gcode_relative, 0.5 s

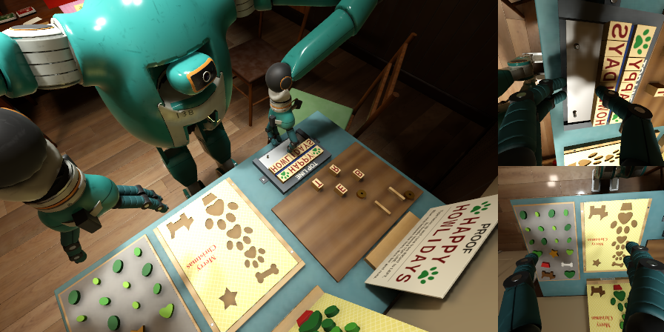R 371 -289 265, 0 0 -100, 0 100 0, 126, tips 0 -75 146, 12 74 147, -12 74 147. L 310 182 41, 20 -1 -98, 98 0 20, 43, tips 0 31 146, 12 -29 146, -12 -30 147. Base. Camera 617 -188 664, -43 32 -85, 63 78 -3

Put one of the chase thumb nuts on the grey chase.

T2 G91 G1 X11.0 Y2.9 Z22.8 A-0.3 B3.0 C-3.7 S32.5
T2 M100 (thumb) 0.0 -5.5 -0.1
T2 M100 (index) 0.0 4.4 -0.1
T2 M100 (middle) 0.0 5.2 -0.2
